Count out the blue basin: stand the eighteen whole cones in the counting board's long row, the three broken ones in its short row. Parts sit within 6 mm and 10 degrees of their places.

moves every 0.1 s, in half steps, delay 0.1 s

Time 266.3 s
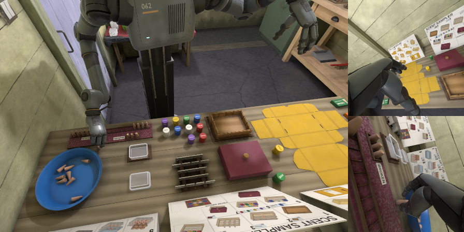C551 R410675342470587460561485422007t517530623i525563625m506544575r487540567e390597455 L613582400500600500449500586096t517513622i529394623m506393625r482393621e594583493

R496510495
R496510495
R497510497
R496510495
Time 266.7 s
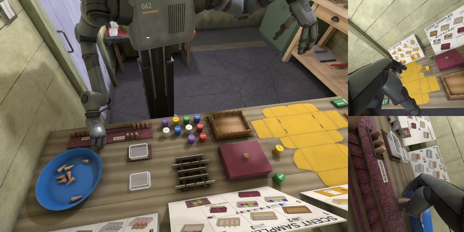C551 R409677341470587460560485422007t517530623i525563625m506544575r487540567e391598454 L613582400500600500449500586096t517513622i529394623m506393625r482393621e594583493

hold
Rt501499501
R500502500
Rt501498501
R500500500
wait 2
Rt501497500
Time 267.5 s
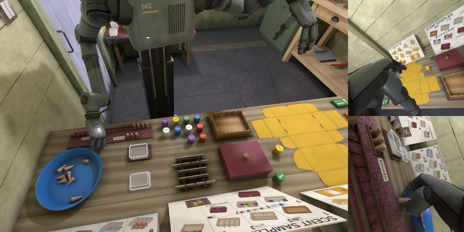C551 R409678340470587460561485422007t516530623i525563625m506544575r487540567e391599453 L613582400500600500449500586096t517513622i529394623m506393625r482393621e594583493

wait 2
Rt501502500i500497500
Rt500504500i499495500
hold
Rt500504500i499495500
R500498500t500504500i500498500
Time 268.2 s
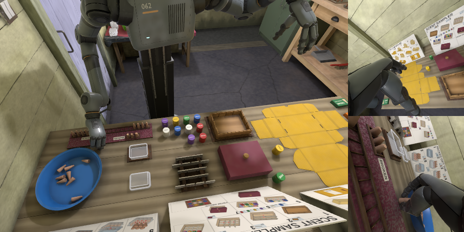C551 R409678340470587460560485422002t517533623i525560625m506544575r487540567e391599454 L613582400500600500449500586096t517513622i529394623m506393625r482393621e594583493

Rt501502499i500497499m500500499r500500499
Rm500500498r500500498
Rt501503499i500495498m500500497r500500497
Ri500496499
